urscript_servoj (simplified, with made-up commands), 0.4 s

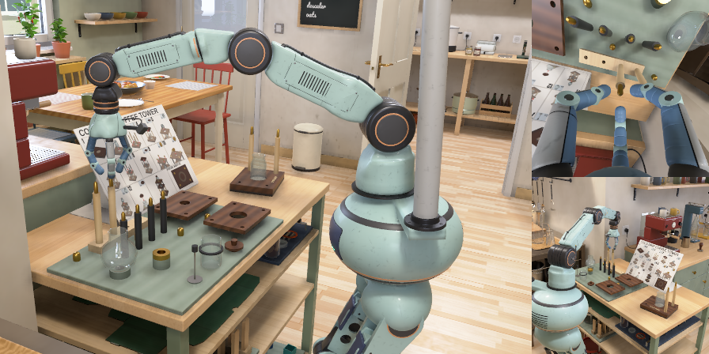R joints -2 54 47 -1 74 -49, 668 27 211, 0 -1 -100, 62 78 -1, 34, tips 0 -25 146, 22 12 147, -22 13 146. Torso joints 309. Base. Camera 262 1290 657, 1 -94 -33, -100 -3 4
servoj([-0.0432, 0.9339, 0.8212, -0.0108, 1.2999, -0.8515])
rq_move(195)
set_thumb([0.000, -0.025, 0.146])
set_index([0.022, 0.012, 0.147])
set_middle([-0.022, 0.013, 0.146])
set_torso([0.309])
set_base([0.000, 0.000, 0.0000])

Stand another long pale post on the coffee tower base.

servoj([-0.0424, 0.9825, 0.8798, -0.0112, 1.1919, -0.8508])
rq_move(194)
set_index([0.022, 0.013, 0.146])
set_middle([-0.022, 0.012, 0.146])
set_base([0.000, 0.000, -0.0001])
